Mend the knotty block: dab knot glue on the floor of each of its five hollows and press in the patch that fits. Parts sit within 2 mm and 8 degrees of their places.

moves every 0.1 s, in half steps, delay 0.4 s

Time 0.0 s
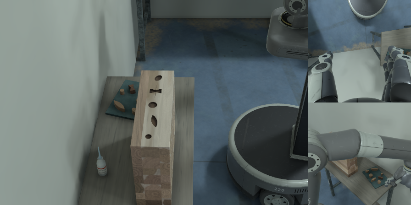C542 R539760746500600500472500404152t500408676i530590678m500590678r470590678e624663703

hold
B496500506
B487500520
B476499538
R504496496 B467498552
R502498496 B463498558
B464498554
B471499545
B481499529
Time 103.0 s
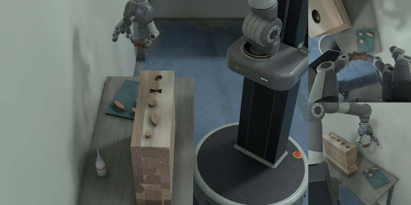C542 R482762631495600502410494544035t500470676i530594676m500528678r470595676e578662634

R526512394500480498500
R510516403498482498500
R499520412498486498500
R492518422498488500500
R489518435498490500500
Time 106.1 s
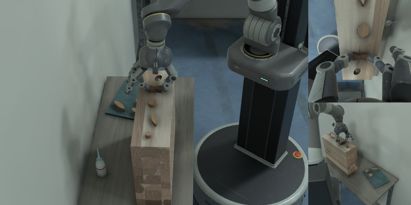C542 R494772577495600499400495507040t500467676i530594676m500531678r470595676e577664623

Rt500497500i500514489r500512490
R500494500i500511492r500509493
R500480500i500507495
R498470500t500501500i500503497r500503498
R494470502
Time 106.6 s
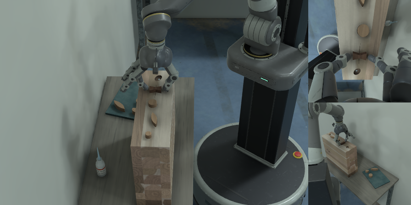C542 R494772577495600499400495507051t500461676i530615665m500535678r470617663e577664623

R482482501502500500500t500502500i500501499
R466494503i500503497
R458502501i500503497
R466510503i500505496
R480514502
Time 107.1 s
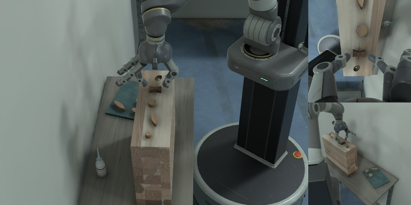C542 R493766578495600499400495507051t500461676i530621661m500536678r470625657e577664623

R492516501i500505496
R498514500
R500510500i500501499
R500510500
hold
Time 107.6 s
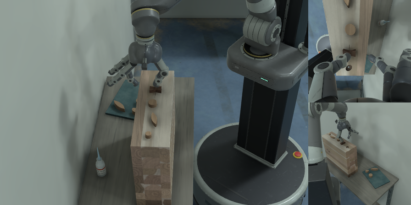C542 R485768578495600500400495507050t500462676i530623659m500536678r470624657e572666619

R500510500
hold
Rt500499501
R500498504
R501478512
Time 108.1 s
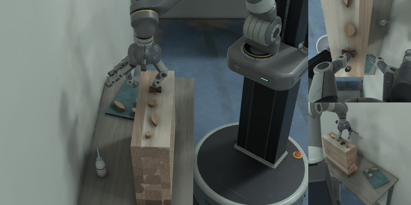C542 R485769578496600500400496507049t500463675i530625657m500536678r470624657e571666619

R503466540500494504500
R508472582500486502500
R507488612500480500500
R500502622500474500500
R492516623502470500500
R484526624502466500500
R477542616502462500500t500501500
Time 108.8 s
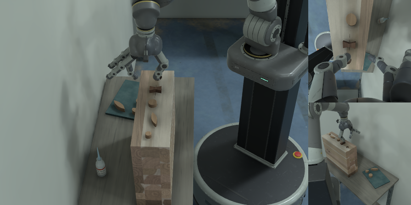C542 R486764587495600500400495502050t500462676i530625657m500536678r470624657e576664625

R474564602502462500500
R472588572502466500500
R471610540500470500500
R473622516500474500500
R476624502500478502500
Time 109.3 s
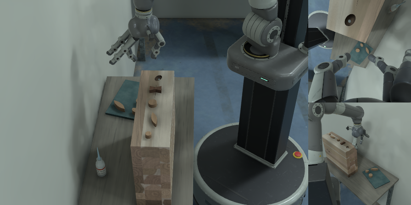C542 R483769621495600498404494472050t500462676i530625657m500536678r470624657e577663633

R477624494500480502500
R477626492500480502500
R477626492500480502500
R479620492500480504500
R483602493500484504500
